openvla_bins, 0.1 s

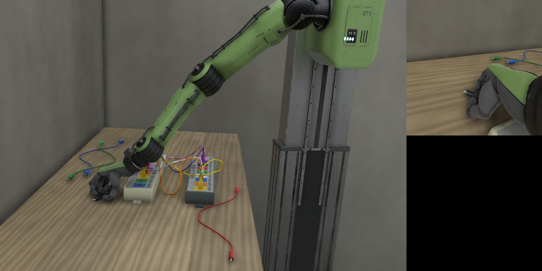R -321 198 1259, -33 93 -18, -82 -19 53, 14, tips 17 26 106, 17 68 108, 7 43 74, -10 40 66. Base. Camera 543, 4 -96 -27

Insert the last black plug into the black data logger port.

128 130 129 128 128 128 39 128 128 128 128 128 128 128 128 128 128 128 128 128 128 128
